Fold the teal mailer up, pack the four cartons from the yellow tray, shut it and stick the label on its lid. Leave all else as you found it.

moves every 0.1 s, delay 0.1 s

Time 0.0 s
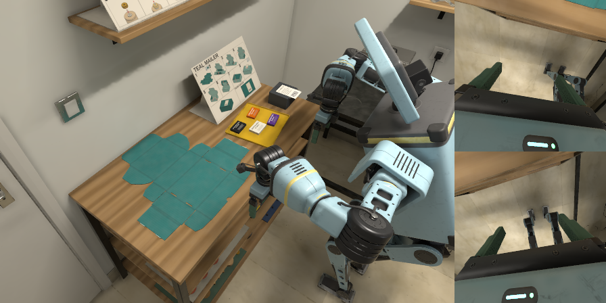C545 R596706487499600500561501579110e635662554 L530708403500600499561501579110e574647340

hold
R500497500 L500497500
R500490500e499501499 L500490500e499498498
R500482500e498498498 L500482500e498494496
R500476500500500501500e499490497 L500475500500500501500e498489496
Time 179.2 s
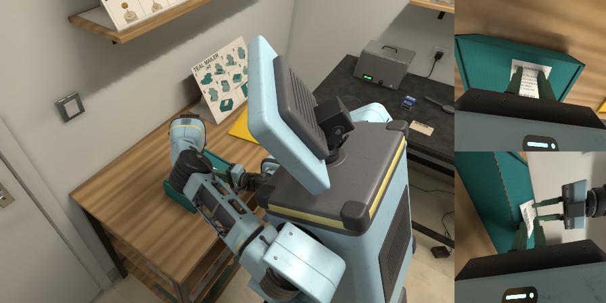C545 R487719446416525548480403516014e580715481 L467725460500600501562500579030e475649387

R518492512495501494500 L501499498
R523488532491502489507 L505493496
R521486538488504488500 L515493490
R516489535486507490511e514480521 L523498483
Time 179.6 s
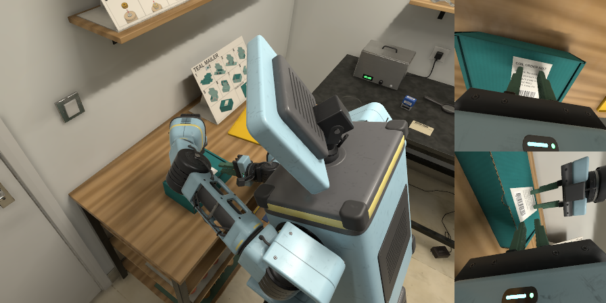C545 R496715456422541546469409528021e588710488 L470723458500600500562500579030e473646385

R511493532486509491500 L517506485
R509494531486510492507 L506510493
R508495530486510492500 L501509499
R508495530486511492508 L500503500
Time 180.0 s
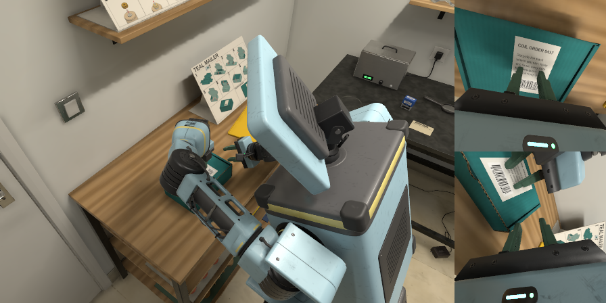C545 R501712470434560545464422551036e591704494 L474725454500600500562500579030e471644382

R508495529486511492500 L502497499
R507495529486510493508 L505492497
R508494529486510493500 L514492489
R508494528486511492508 L522499483e496485491
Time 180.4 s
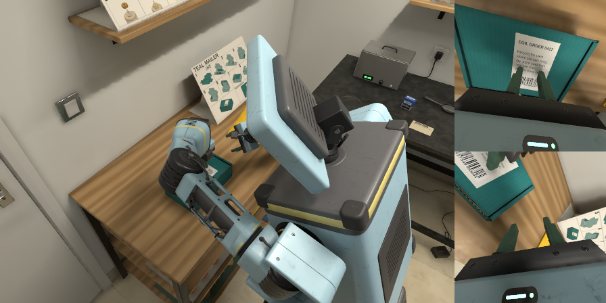C545 R504710482448576539466439572052e594699497 L477723452500600500562500579030e470641381

R508494527486511492500 L517507487e498492495
R508494526487510493500 L507511495e499502499
R505497517492506496500 L502510498e499506501
R501498506 Le500501500
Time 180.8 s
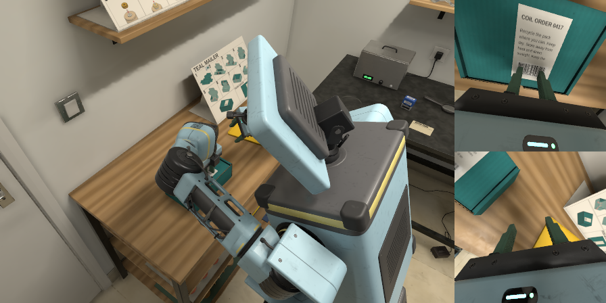C545 R507707492460586531472457586060e594696499 L481725449500600500562500579030e470639380

hold
hold
hold
L499481499
L497460497500500499505
